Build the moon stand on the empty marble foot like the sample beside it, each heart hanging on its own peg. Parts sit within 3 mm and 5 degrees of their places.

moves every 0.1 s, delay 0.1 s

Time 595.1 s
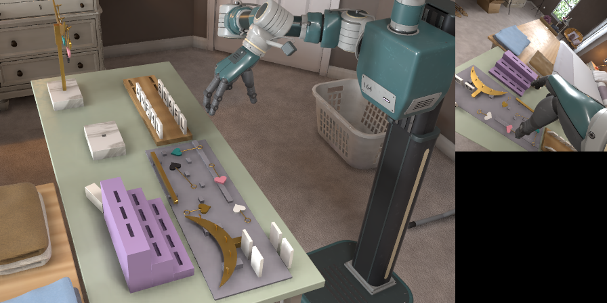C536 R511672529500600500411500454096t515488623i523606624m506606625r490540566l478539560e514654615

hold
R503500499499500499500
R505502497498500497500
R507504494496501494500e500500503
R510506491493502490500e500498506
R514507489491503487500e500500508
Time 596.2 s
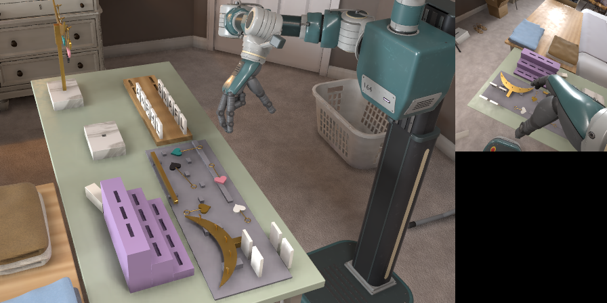C536 R524677520539589475413527460096t515488623i523606624m506606625r490540566l478539560e515657619

R523488482483517460500e503497517
R519482481484520455500e503503514
R511475482484524451500e504504517
R500470484485527446500e505504519
R487467487486528442500e505504517
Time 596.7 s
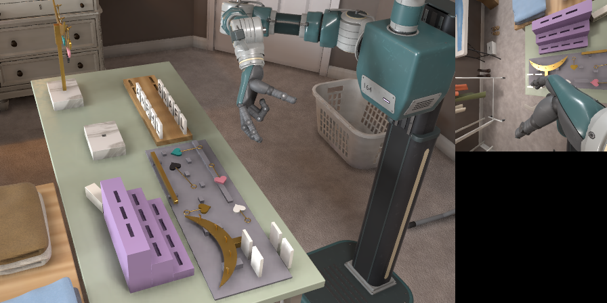C536 R536667509571529436443577471096t515488623i523606624m506606625r490540566l478539560e516656627

R472466491487530439500e506505519
R457469496488532437500e506504518
R444475503488532435500e506503517
R433485511487532434500e507505518
R425496521487533434500e508504519
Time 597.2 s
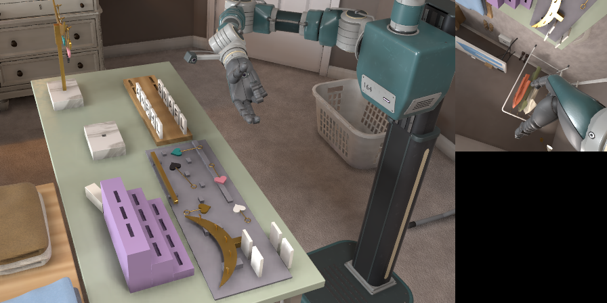C536 R515648504510457410530587462096t515488623i523606624m506606625r490540566l478539560e519657637

R422510530486533434500e508503518
R423522538484534436500
R428533545483534439500
R438543551482534442500
R448549556482535446500e508504514
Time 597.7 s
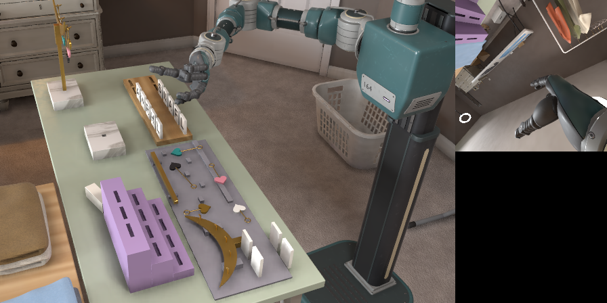C536 R470657521418489445555508417096t515488623i523606624m506606625r490540566l478539560e522658646

R460552558483535451500e508501514
R471553558483534456500e507499512
R482552555485533461500e507502511
R490548551487532466500e506502509
R498543546488529470500e506500509
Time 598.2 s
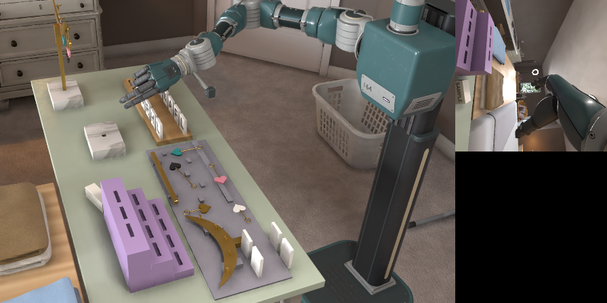C536 R448687554420560493478461410096t515488623i523606624m506606625r490540566l478539560e526659653

R503537540490526475500e504499506
R506530534493523480500e504499506
R507524528495519484500
R507518520496514488500
R506511513497509492500
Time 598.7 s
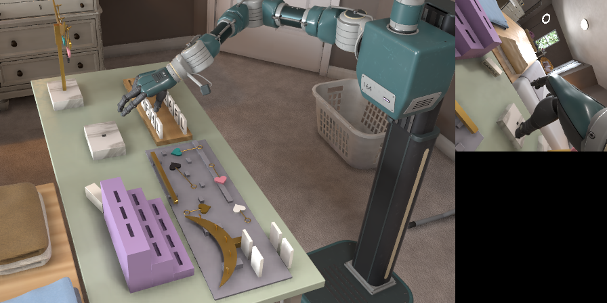C536 R449708575456589511426471439096t515488623i523606624m506606625r490540566l478539560e529659657

R504505507499505496500
hold
hold
hold
hold
hold
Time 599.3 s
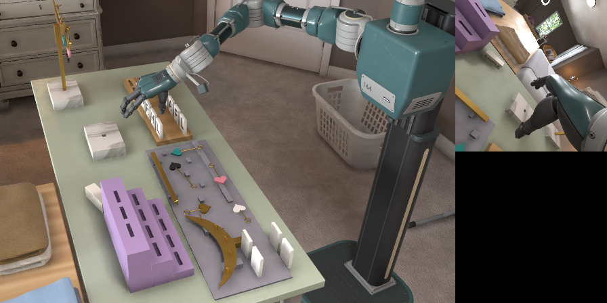C536 R451712579464593512419476447096t515488623i523606624m506606625r490540566l478539560e530660658

R502498499
hold
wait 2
R504503494498501498500t500504501i500493501m500496500
R508509486496502494500t500509501i500488501m500491500
R514516475493504490500t500511501i501486501m500488500
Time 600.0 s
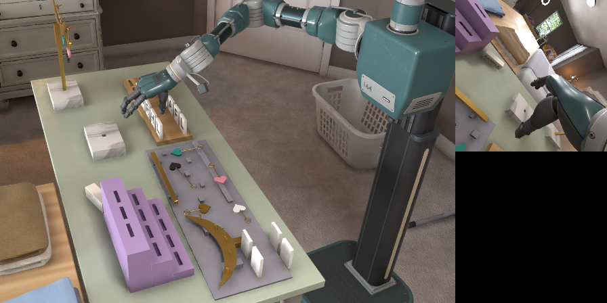C536 R451712578465593512418476447096t515489623i523603625m506605625r490540566l478539560e529660657

R518522466490505487500t500513500i501488500m500488500e488506481
R521526461489505485500t500512500i500489500m500488500
R521527462488505484500t500512500i500489500m500488500
R518531467489505485500t500513500i500489500m500488500
R514533474490505487500t500512500i500488500m500488500
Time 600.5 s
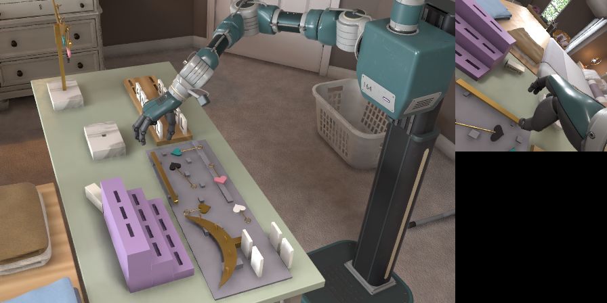C536 R462724561490599497410490457061t515508624i524583626m506586625r490540566l478539560e524664647

R510526483493503491500t500510500i500489500m500488500
R506517491496501495500t500509500i500494500m500489500
R503508496t500504500i500496500m500495500
Rt500503500m500497500
Rt500499500
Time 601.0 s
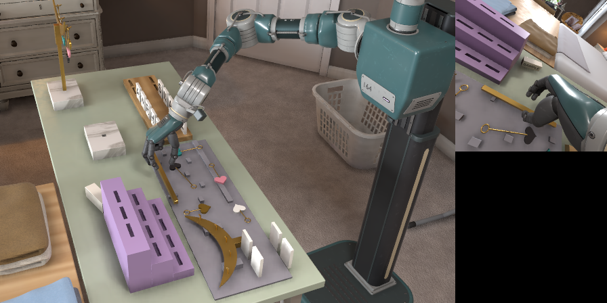C536 R467736552505599487407500462031t515523624i524569626m506569625r490540566l478539560e522670642

Rt500508499i499495499m500495499r500500499l500501499
R501499500500501500500t500502500i500500499m500499500r500500499
Rt500502500i500501500r499500500
Rm500502500r500500501l501500501
R502500500
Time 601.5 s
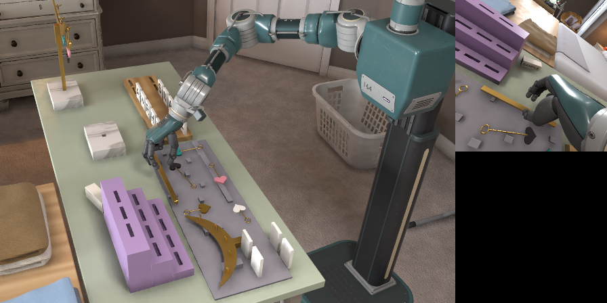C536 R466736553505599487407500463025t515526624i524567625m506567625r490540566l478540559e522670642

R502506500500499500500
R502513500e499502497
R502521499
R502524499
R502520499
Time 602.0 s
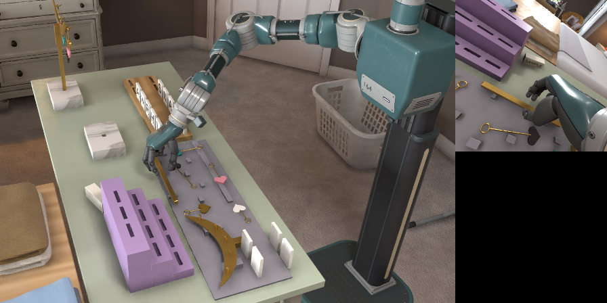C536 R467743553506599487407500462026t515526624i524568625m506568625r490540567l479539560e522672641

R501510499
hold
hold
hold
Rt500505500i500495500m500496500
hold
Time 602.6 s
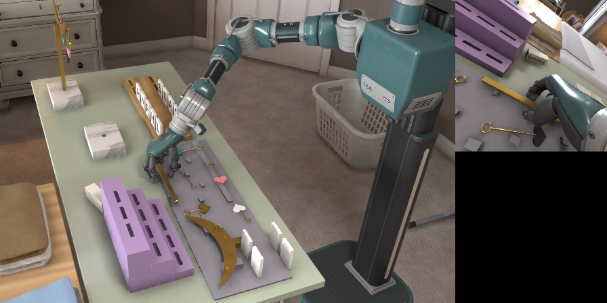C536 R467747552506599486407500462026t515527624i524567625m506568625r490540567l479539560e522674640

Rt500505500i500494500m500496500
Rt500504500i500494500m500496500
Rt500504500i500494500m500496500
Rt500504500i500494500m500496500
Rt500504500i500498500m500495500
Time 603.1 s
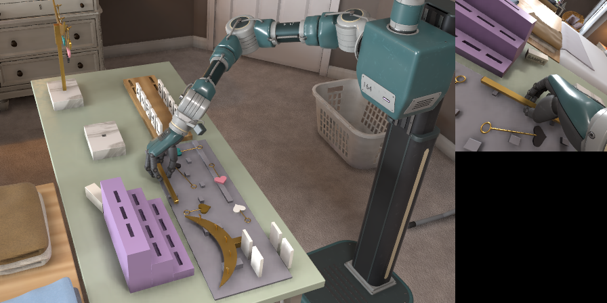C536 R467747552506599486407500462011t515533624i524559626m506561625r490540567l479539560e522674640

Rt500499500m500495500
Rm500498500
Rt500509497i499494498m500498498r500500499l500500499
Rt501518494i498491497m500496497r500500497l500500497
Rt502522492i498489496m500493496
Rt502520493r500500497l501500497
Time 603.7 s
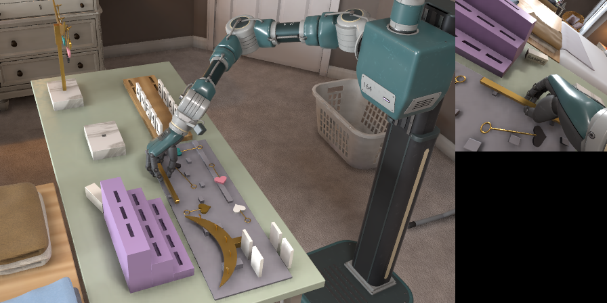C536 R467747552506599487407500462008t515534624i524557626m506558625r490540565l479539559e522674640

Rr500500497l501500498
Rr500500497l501500498
Rr500500497l500500498
hold
R502497500r500500497l500500498
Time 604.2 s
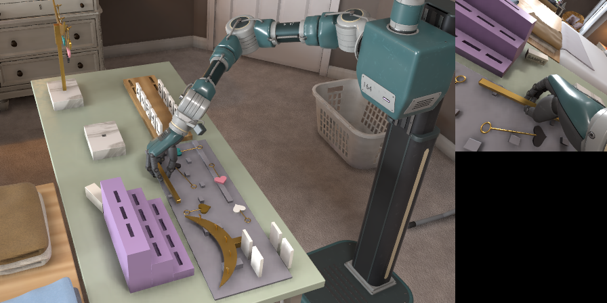C536 R467747552506599486407500462007t515535624i524556626m507558625r490540560l479540555e522674640

R502493500501500500500
R500483500504500501500r500501498l500501498
R498471501508500503500
R495463503512500505500
R492461506516500507500t503519494r499501499l500501499e492479490
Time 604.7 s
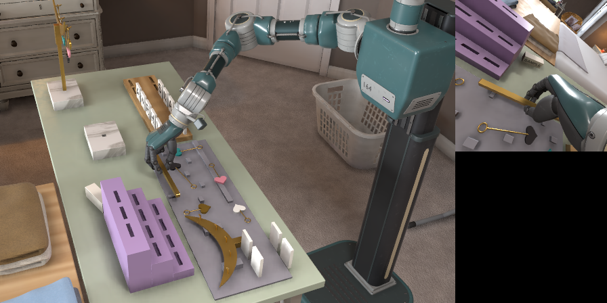C536 R466739553502600494407500463007t515535624i524556626m507558625r491541558l479540552e522671639

R489464509519500508500e491479486
R486468511520500508500e492483485
R484473513520501507500t503519493i497489496r500501499e493486484
R482476515520501508500e494485485
R481478516520500508500
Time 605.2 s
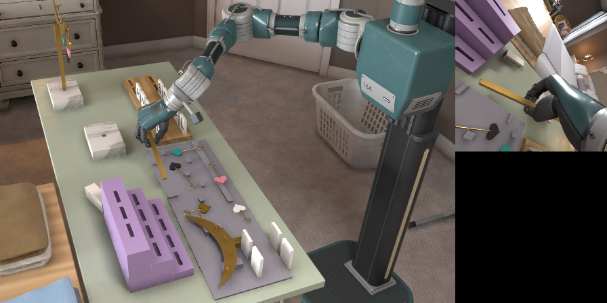C536 R457722560488595529407499463007t515535624i524557626m507558625r490542556l478541551e518662633

R480480517520500508500
R478482519519501508500
R477485519519501508500
R477487520520500508500
R477488520520500508500
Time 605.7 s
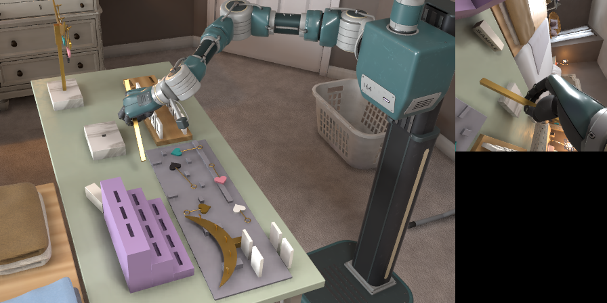C536 R444712571474576560407498463007t515536624i523557626m507558625r490542556l478541551e516656625

R476490521519500509500
R476492522519501509500e497500484
R476495522520501508500e498502483
R475497522520500508500e498508483
R475503522519500508500e499513482
